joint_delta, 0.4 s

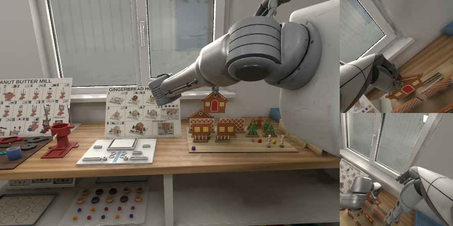R joints 97 57 -41 109 -103 93 -106, 539 -55 1395, 17 28 -94, 98 4 19, 104, tips 9 -10 133, 25 112 135, 7 113 135, -11 113 131. L joints 61 36 -50 107 38 -87 57, 707 66 1089, 7 0 -100, -98 21 -7, 2, tips 17 -42 134, 26 -60 136, 7 -60 135, -11 -46 60. Torso joints 789. Base. Camera -309 477 1281, 95 -15 -27, -16 -99 -2

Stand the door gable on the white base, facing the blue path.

R501500500499500501500500 L420624556590542528460498t501486495i498507497m499506497r500499500 B500500500
